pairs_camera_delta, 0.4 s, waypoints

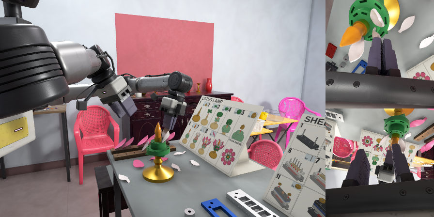R -113 8 643, 48 80 36, -72 12 68, 38. L 22 66 807, -26 96 6, 66 13 74, 3. Base. Camera 1178, 0 -98 -17

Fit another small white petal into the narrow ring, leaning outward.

R: position x=+0 y=+0 z=+0 | L: position x=-4 y=+6 z=+6 rotation rx=-5.0 ry=+0.4 rz=-4.9 grip=+10 | base forward=+0 left=+0 turn_left=+0.0
